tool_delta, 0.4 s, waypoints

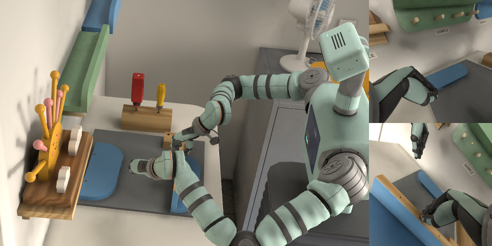R 99 1045 1305, 0 100 0, -100 0 7, 0, tips 13 30 105, 20 42 105, 6 44 105. L -19 1015 1177, 7 82 57, 99 0 -11, 0, tips 12 -31 103, 16 -40 105, 5 -37 57. Base. Camera 1174, 6 57 82, 99 -11 0

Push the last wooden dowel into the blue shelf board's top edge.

R500499505500501501501t500504499i500499500m500497499 L500500500501500499500t500497499i499500500m500500501 B500499500
